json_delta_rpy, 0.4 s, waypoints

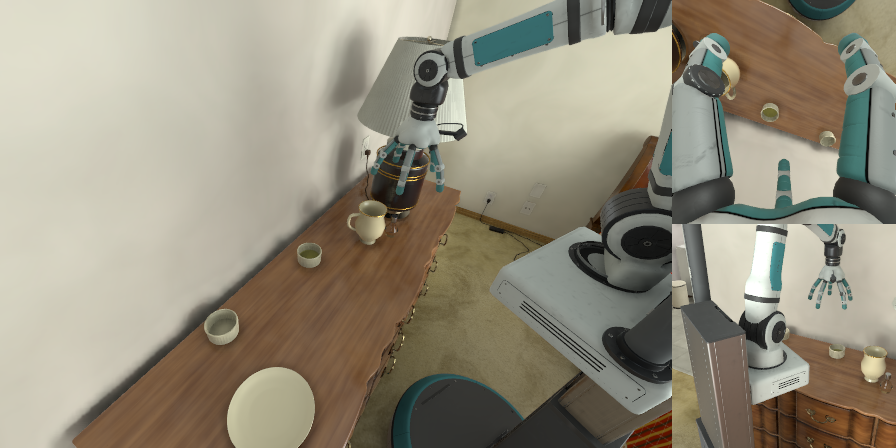R 479 200 434, 0 0 -100, 0 100 0, 158, tips 0 -90 147, 85 -28 147, 53 73 147, -53 73 147, -85 -28 147. Camera -20 740 803, 66 -43 -62, -50 -86 7

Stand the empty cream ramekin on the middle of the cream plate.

{"arm": {"position": {"x": -0.6, "y": 0.0, "z": -5.9}}}
